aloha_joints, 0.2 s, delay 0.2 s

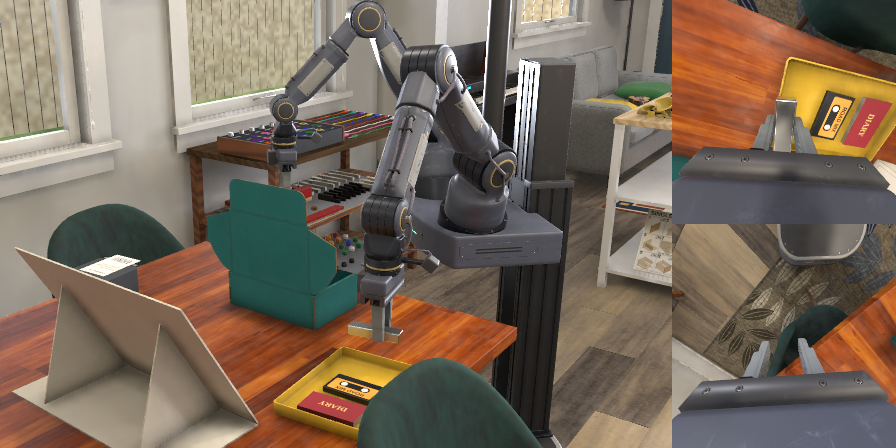R joints -23 37 -29 102 -4 44 -1, 459 -216 146, 0 0 -100, -6 100 0, 40. L joints 24 38 -33 90 9 42 -87, 365 539 84, 0 1 -100, 54 84 1, 26. Torso joints 510. Base. Camera 679 1842 734, -16 -94 -31, -99 17 0
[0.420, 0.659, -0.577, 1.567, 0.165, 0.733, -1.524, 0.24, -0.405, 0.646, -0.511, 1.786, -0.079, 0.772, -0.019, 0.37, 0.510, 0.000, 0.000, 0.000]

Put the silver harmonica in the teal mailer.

[-0.003, 0.492, -0.828, 1.958, 0.171, 0.611, -0.994, 0.18, -0.405, 0.648, -0.510, 1.785, -0.078, 0.772, -0.018, 0.37, 0.510, 0.000, 0.000, 0.000]
